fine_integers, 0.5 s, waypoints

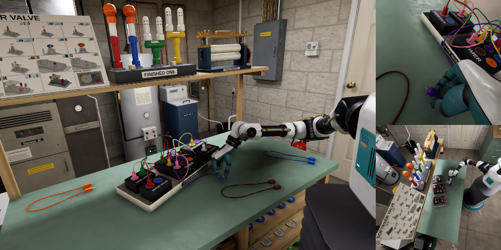R 428 -331 25, -9 30 -95, 96 28 0, 3, tips 15 33 124, 16 58 125, 6 44 70, -10 41 63, -21 40 57. Base. Camera 357 489 547, 24 -92 -32, -97 -23 -6
42788,-33143,2460,-17177,-23034,-2842,329,1521,3269,12374,1579,5837,12504,616,4360,7037,-975,4070,6265,-2097,4001,5662,0,0,0

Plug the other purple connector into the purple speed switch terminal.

42916,-33380,1283,-14831,-19426,-6106,0,1534,3562,12359,1586,5541,12408,609,4344,7006,-981,4068,6300,-2103,3958,5699,-4,-9,2
